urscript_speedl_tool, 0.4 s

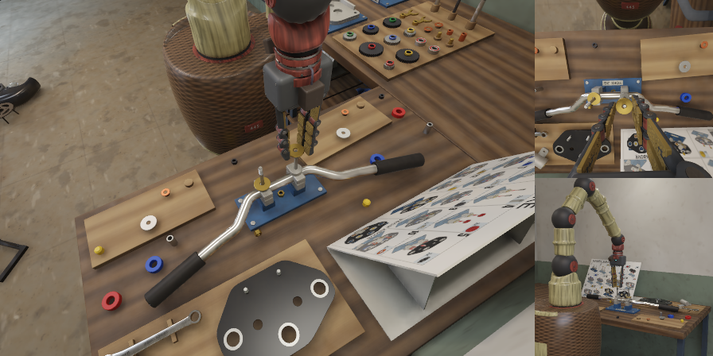R 26 410 362, -1 100 0, 88 0 48, 32. Camera 1422, -6 82 57, 100 7 0

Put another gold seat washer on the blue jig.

speedl(in_tool([-0.001, 0.001, 0.025, 0.00, 0.00, 0.00]), a=5)
rq_move(255)
